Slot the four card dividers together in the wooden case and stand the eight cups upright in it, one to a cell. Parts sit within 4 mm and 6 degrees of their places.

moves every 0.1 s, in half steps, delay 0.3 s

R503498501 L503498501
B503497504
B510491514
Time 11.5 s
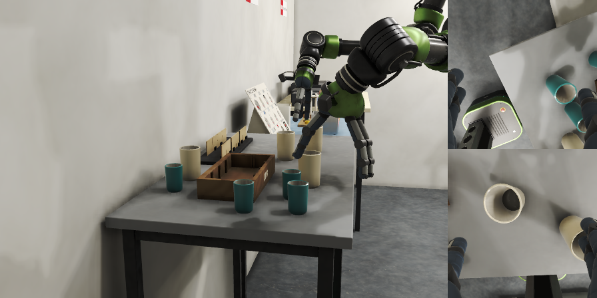C512 R558554619488599494532509594126t500425646i512574647m488574647e657497641 L549554470486599499426490566126t500575645i512426647m488426647e635497516

B519482529
B528473543
B537466553
B543461561
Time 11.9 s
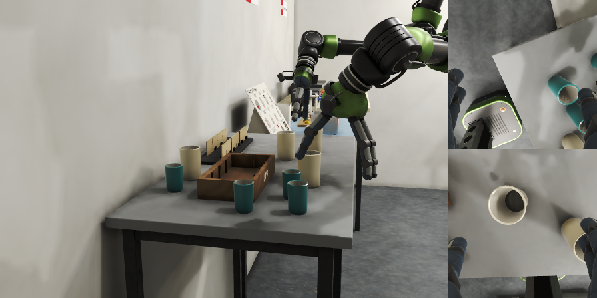C512 R555554617488599494529509595126t500425646i512574647m488574647e654497642 L551554468486599499424490564126t500575645i512426647m488426647e635497517

B547458567
B548457569
B547459567
B543462563
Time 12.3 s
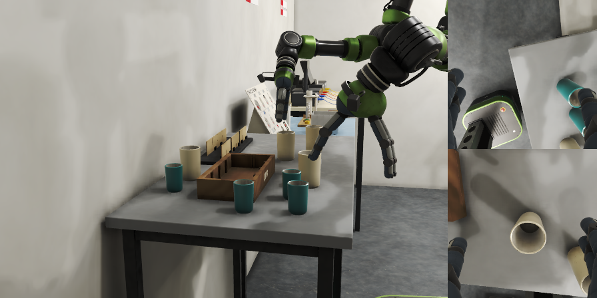C512 R539554614489599492513510599126t500425646i512574647m488574647e635497653 L559554466486599496415490551126t500575645i512426647m488426647e635497526

B537467555
B529473544
B520480531
B511489517
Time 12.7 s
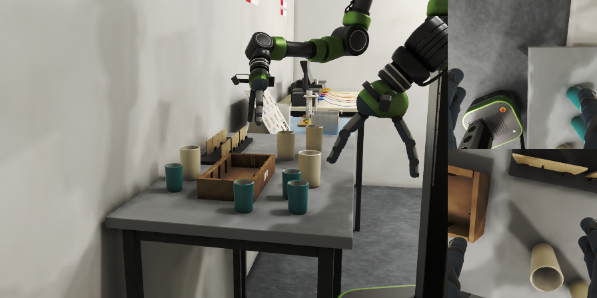C512 R520554605491599490493509599126t500425646i512574647m488574647e607497662 L569554464488599494406490533126t500575645i512426647m488426647e632497537

hold
hold
hold
hold
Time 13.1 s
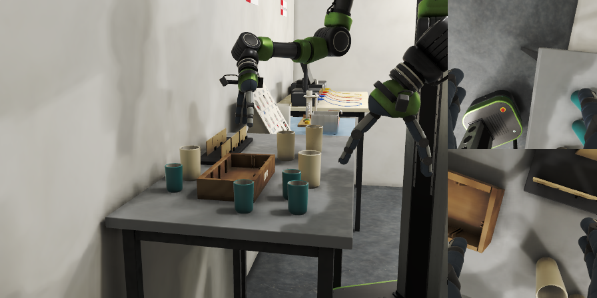C512 R514554601492599489486510598126t500425646i512574647m488574647e593497664 L573554464488599493404490526126t500575645i512426647m488426647e630497543

hold
hold
hold
hold
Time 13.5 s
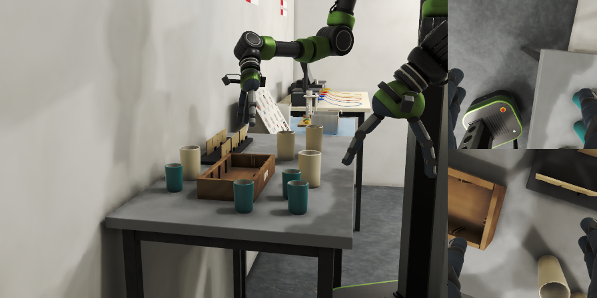C512 R515554600492599490486509599126t500425646i512574647m488574647e593497664 L575555463488599493404490526126t500575645i512426647m488426647e630497543

hold
hold
hold
hold
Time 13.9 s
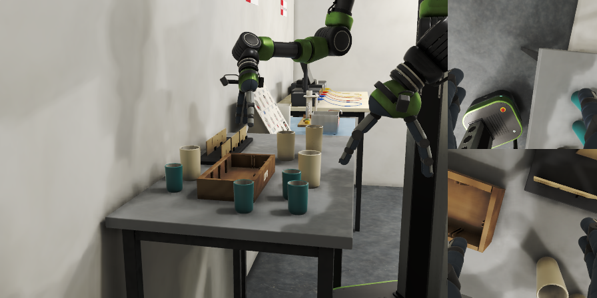C512 R514554600492599489486509599126t500425646i512574647m488574647e593497664 L574554464488599493404490526126t500575645i512426647m488426647e630497543

R500500504499496503500t500504500i500496500m500496500
R499498507498488505500t500512500i500488500m500488500
R497498515497466511500
R492498524496446518500t500511499i500490499m500490499
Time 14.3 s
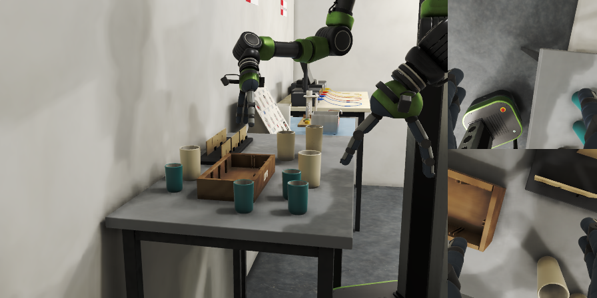C512 R514554600492599489486509599126t500425646i512574647m488574647e593497664 L574554463488599493404490526126t500575645i512426647m488426647e630497543

R489500531496424527500t500511499i500490499m500490499
R487500536499412532500t500511500i500489500m500489500
R485498537501404536500t500512500i500488500m500488500
R484498538503402537500t500513500i500487500m500487500
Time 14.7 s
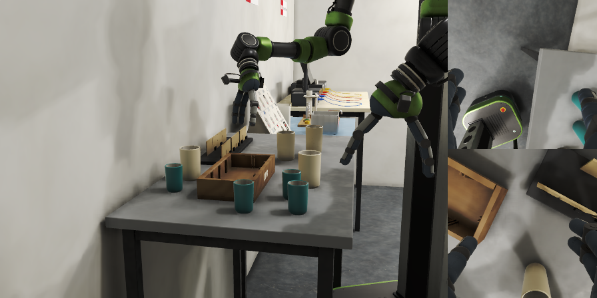C512 R513554603487598485463509593103t500439646i512560647m488560647e592497665 L574554463488599493404490526126t500575645i512426647m488426647e630497543

R484500538507404539500t500512500i500488500m500488500
R484500538510404540500t500512500i500488500m500488500
R484500538514406540500t500512500i500488500m500488500
R484498538516406539500t500512500i500488500m500488500
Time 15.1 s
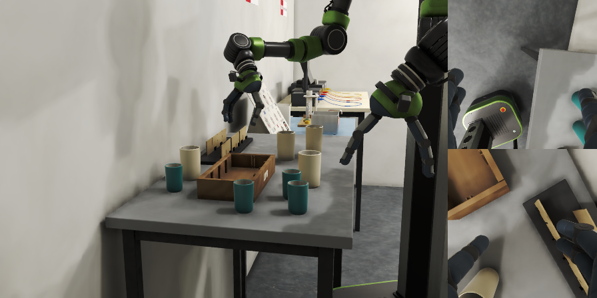C512 R510554609477594475418495557073t500454645i512545646m488545646e589496666 L574554463488599493404490526126t500575645i512426647m488426647e630497543

R484498538517406541500t500512500i500488500m500488500
R484498538519408542500t500512500i500488500m500488500
R484500538519408542500t500504499i500497499m500497499
R485500537522410543500t500513495i500490497m500490497
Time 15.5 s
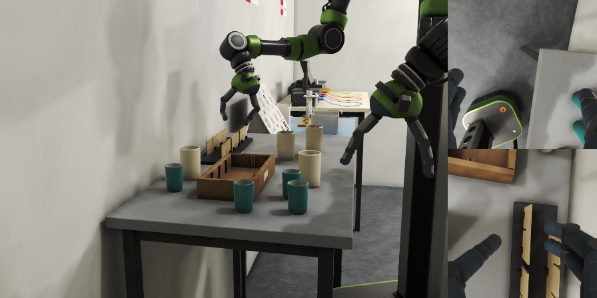C512 R507554614471590468404473510049t500467646i512533647m488533647e586495665 L574554463488599493404490526126t500575645i512426647m488426647e630497543

R486500539522410543500t500501500i500498500m500498500
R484500538525410543500t500511497i500491498m500491498
R484504538525410543500t500498503i500501502m500501502
R484510538525410543500t500505499i500495499m500495499
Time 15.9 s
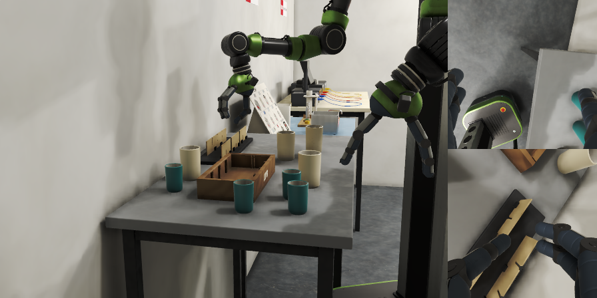C512 R503554621469586460429451450023t500481643i512521645m488521645e588495666 L574554463488599493404490526126t500575645i512426647m488426647e630497543

R484516538525412543500t500514494i500488496m500488496
R482520539525412543500t500496501i500501501m500501501
R482524539522412543500t500492503
R482524539522410543500
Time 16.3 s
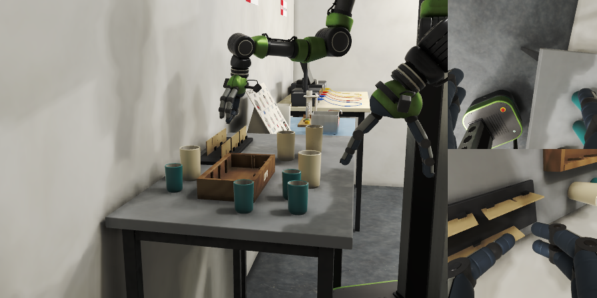C512 R500556627470584455481448417016t500484644i512517645m488517645e593497668 L574554463488599493404490526126t500575645i512426647m488426647e630497543

R484524540522410543500
R484524538520412544500
R484524538517412541500
R484524538516412539500
